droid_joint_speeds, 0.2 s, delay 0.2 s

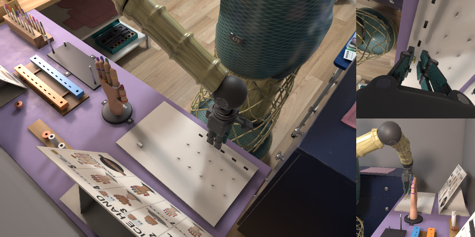R joints 115 8 68 114 -73 -64 6, 524 180 874, 0 0 -100, 100 3 0, 18. Torso joints 551. Camera 952 375 1628, -44 -37 -82, -67 74 2

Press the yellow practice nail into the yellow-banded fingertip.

[-0.01, -0.02, -0.02, 0.00, -0.02, 0.02, 0.01, 0.84, 0.000]
